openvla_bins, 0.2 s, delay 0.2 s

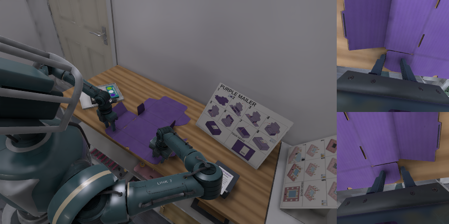R -52 237 925, -18 68 71, 82 51 -27, 43. L -336 88 1041, -2 76 65, 84 36 -40, 42. Base. Camera 821, 10 -73 -68

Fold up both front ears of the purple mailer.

127 116 120 136 120 137 98 132 119 117 121 135 119 97 128 128 128
